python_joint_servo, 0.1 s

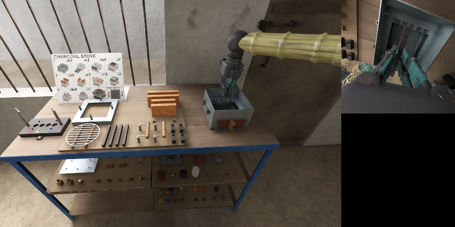R joints 124 53 54 94 -70 -81 38, 780 -387 188, 0 0 -100, -9 -100 0, 12. Torso joints 579. Base. Head -9 39. Camera 135 -14 618, 76 -12 -64, -15 -99 0
arm.servo_j([2.167, 0.923, 0.941, 1.637, -1.227, -1.421, 0.664])
arm.gripper.move(0.012)
torso.move(0.579)
base.move(0.000, 0.000, 0.000)
head.move(-0.151, 0.689)

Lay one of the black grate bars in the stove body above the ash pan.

arm.servo_j([2.146, 0.965, 0.924, 1.579, -1.256, -1.420, 0.573])
arm.gripper.move(0.000)
head.move(-0.148, 0.689)
